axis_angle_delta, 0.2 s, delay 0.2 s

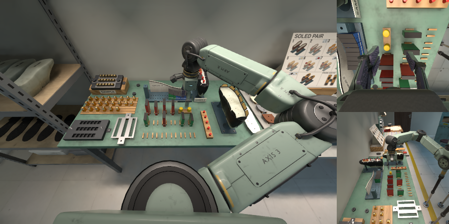R 660 -83 134, 1 0 -100, -100 -3 -1, 63. Base. Head 1 50. Camera 233 2 543, 64 1 -77, 2 -100 0

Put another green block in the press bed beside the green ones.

position: -5.4 -3.3 -3.0; rotation: 0.21 0.98 0.02 0.5
base: 0.0 0.0 0.0
